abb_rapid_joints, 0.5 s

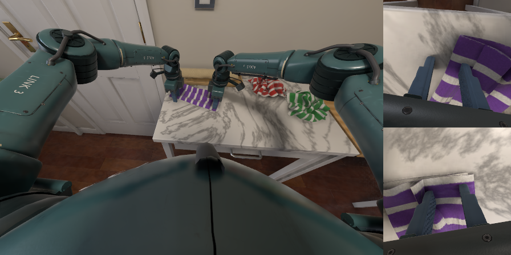R joints 92 10 -113 60 -79 70 -33, 572 -64 858, 5 0 -100, -99 15 -5, 33. L joints 93 14 -119 55 -71 66 -62, 605 136 854, 5 -2 -100, 99 -14 5, 34. Torso joints 382. Base. Head 6 54. Camera 101 7 1300, 58 6 -81, 10 -100 0
T_ROB_R: MoveAbsJ [91.6,9.8,-113.0,60.5,-79.1,69.5,-32.6], vmax, fine, tool0;
T_ROB_R: g_MoveTo 33.2;
T_ROB_L: MoveAbsJ [93.0,14.4,-119.5,54.6,-70.7,65.9,-62.3], vmax, fine, tool0;
T_ROB_L: g_MoveTo 33.6;
Set_torso [382.2];
Set_base [0.0,0.0,0.0];
Set_head [5.6,54.5];

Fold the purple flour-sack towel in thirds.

T_ROB_R: MoveAbsJ [90.9,9.0,-112.8,58.1,-78.8,69.8,-34.1], vmax, fine, tool0;
T_ROB_R: g_MoveTo 40.0;
T_ROB_L: MoveAbsJ [92.0,13.0,-119.0,51.1,-70.1,66.7,-64.1], vmax, fine, tool0;
T_ROB_L: g_MoveTo 39.6;
Set_base [0.1,-0.1,0.0];
Set_head [5.7,54.4];
